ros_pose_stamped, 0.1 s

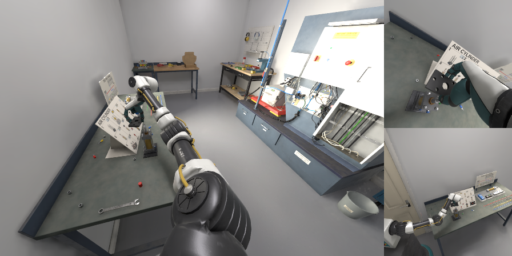R 494 -610 1118, -1 1 -100, 96 29 -1, 52, tips 15 12 125, 23 79 126, 7 79 125, -10 42 56, -22 42 51. Base. Head -74 35. Camera 23 -92 1510, 21 -79 -58, -96 -27 1
pose: {position: {x: 0.4940, y: -0.6101, z: 1.1183}, orientation: {x: -0.597, y: -0.802, z: 0.001, w: 0.006}}
gripper: {position: 0.0521}
thumb: {thumb_x: 0.0153, thumb_y: 0.0120, thumb_z: 0.1247}
index: {index_x: 0.0234, index_y: 0.0791, index_z: 0.1257}
middle: {middle_x: 0.0065, middle_y: 0.0791, middle_z: 0.1251}
ring: {ring_x: -0.0100, ring_y: 0.0423, ring_z: 0.0560}
little: {little_x: -0.0216, little_y: 0.0416, little_z: 0.0515}
base: {forward: 0.0000, left: 0.0000, turn_left: 0.000}
head: {pan: -1.300, tilt: 0.608}

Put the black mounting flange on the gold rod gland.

pose: {position: {x: 0.4759, y: -0.6274, z: 1.1137}, orientation: {x: -0.532, y: -0.847, z: 0.003, w: 0.004}}
gripper: {position: 0.0376}
thumb: {thumb_x: 0.0173, thumb_y: 0.0422, thumb_z: 0.1185}
index: {index_x: 0.0227, index_y: 0.0629, index_z: 0.1224}
middle: {middle_x: 0.0061, middle_y: 0.0638, middle_z: 0.1211}
ring: {ring_x: -0.0101, ring_y: 0.0425, ring_z: 0.0557}
little: {little_x: -0.0210, little_y: 0.0411, little_z: 0.0518}
head: {pan: -1.299, tilt: 0.608}
